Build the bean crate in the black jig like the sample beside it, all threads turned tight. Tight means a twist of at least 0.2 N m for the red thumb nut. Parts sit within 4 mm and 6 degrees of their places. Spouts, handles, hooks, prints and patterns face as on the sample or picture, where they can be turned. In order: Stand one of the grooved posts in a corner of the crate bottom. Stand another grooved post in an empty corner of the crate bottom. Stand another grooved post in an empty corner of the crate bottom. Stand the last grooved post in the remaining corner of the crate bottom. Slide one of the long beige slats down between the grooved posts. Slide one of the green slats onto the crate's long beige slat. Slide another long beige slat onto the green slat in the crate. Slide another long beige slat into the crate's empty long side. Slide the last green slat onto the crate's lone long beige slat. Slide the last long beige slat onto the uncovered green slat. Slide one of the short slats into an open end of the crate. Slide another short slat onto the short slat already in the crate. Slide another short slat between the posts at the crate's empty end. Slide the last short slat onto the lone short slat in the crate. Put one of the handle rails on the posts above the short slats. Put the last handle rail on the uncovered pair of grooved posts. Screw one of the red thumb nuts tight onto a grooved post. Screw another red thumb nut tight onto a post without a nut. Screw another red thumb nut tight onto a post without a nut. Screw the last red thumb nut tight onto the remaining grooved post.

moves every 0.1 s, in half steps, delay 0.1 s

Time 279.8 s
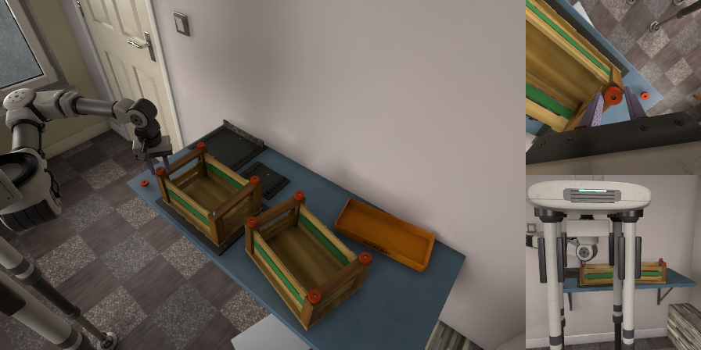C545 R412683438499600501411500455038e323625449

R500500500500380500500
R500500500500380500500
R500500500500382500500
R500500500500382500500
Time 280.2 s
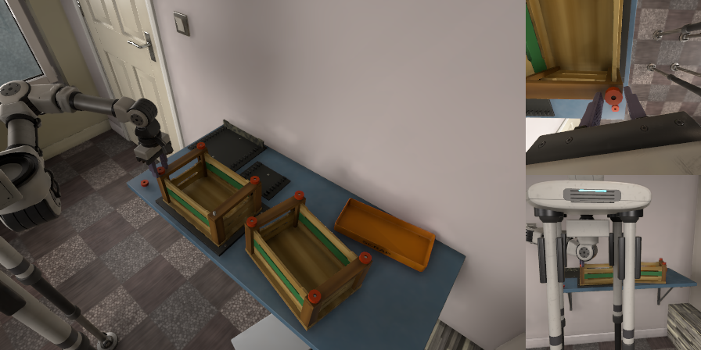C545 R412683438499600500476500403038e323618447

R500498500500382500500
R500498500501380498500e498482493
R500500500500380500500e499504502
R500502500500382500500e502502501
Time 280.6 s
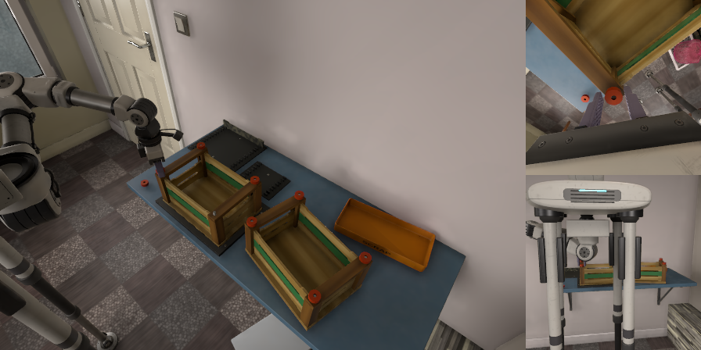C545 R412683438500600500558500419038e323614446

R500500500500382500500e500510503
R498500499500382500500
R500500500500380500500e497502500
R500500500500380500500e499504502
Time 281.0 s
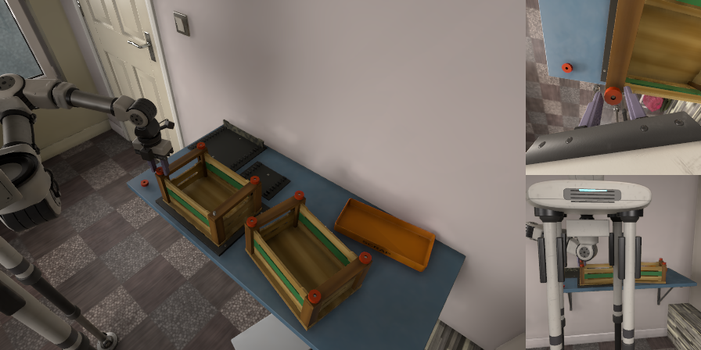C545 R412683438500600500600500490038e323614445

R501500498500382500462
R500500500500382500500e501486496
R500500500500388500500e497504500
R500500500500428500500
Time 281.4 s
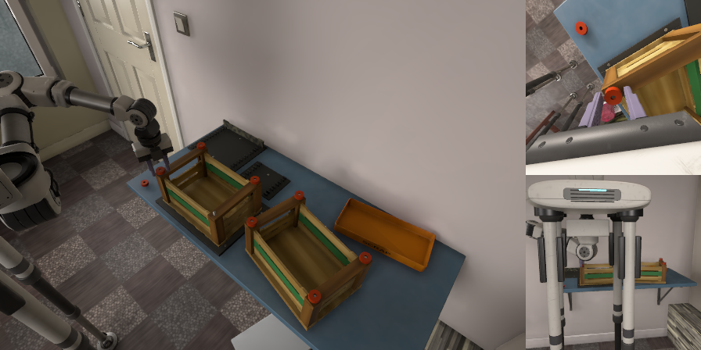C545 R412683437500600500572500569038e323613445

R500500500500480500500
R500500500500544500500
R500500500500592500500
R500500500500614500500e497542513
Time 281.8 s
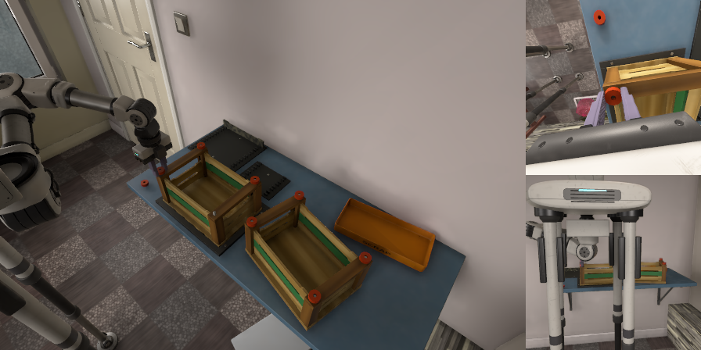C545 R412683438500600500573500568027e323616446

R500500500500618500500
R500500500500620500500
R500500500500620500500e501518506
R500500500500620500500
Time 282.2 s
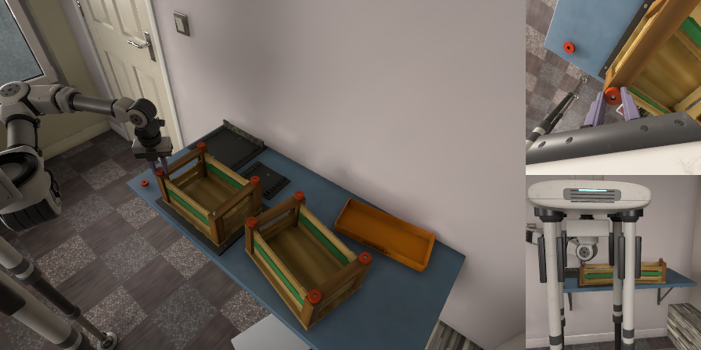C545 R412683438500600500599500489027e323623448

R500500500500618500500
R500500500500618500500
R500500500500620500500
R500500500500620500500
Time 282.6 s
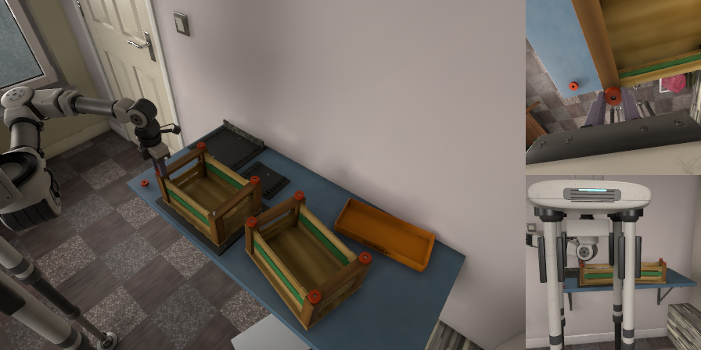C545 R412683438500600500557500418027e323628449

R500500500500620500500
R500500500500618500500
R500500500500618500500e503532505
R500500500500620500500
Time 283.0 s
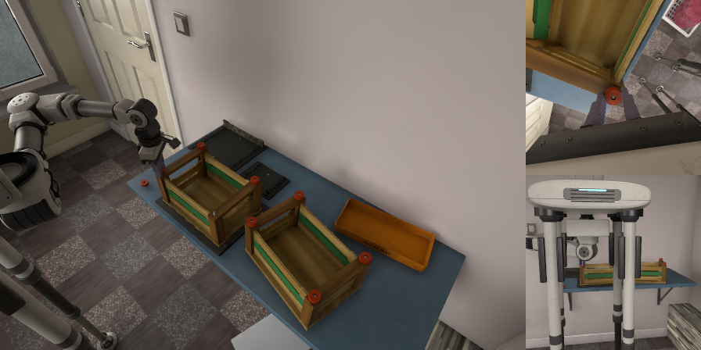C545 R412684438499600500475500403027e324634451

R500500500500620500500
R500500500500620500500
R500500500500618500500e497506500
R500500500500618500500
